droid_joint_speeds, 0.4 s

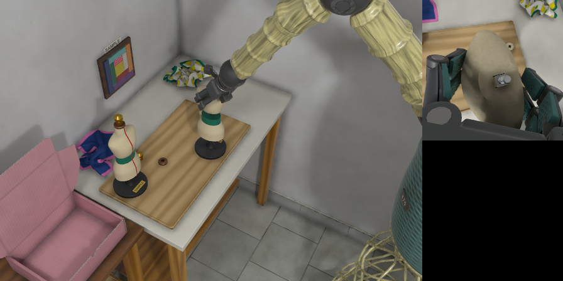R joints 140 -6 -23 115 135 6 90, 722 -482 258, 30 -46 -84, -84 -55 -1, 80. Torso joints 714. Base. Camera 695 712 1276, 1 -70 -72, -100 -3 1

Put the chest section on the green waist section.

[-0.13, -0.06, -0.05, -0.01, 0.01, -0.13, 0.06, 0.43, 0.000, 0.000, 0.000, 0.000]
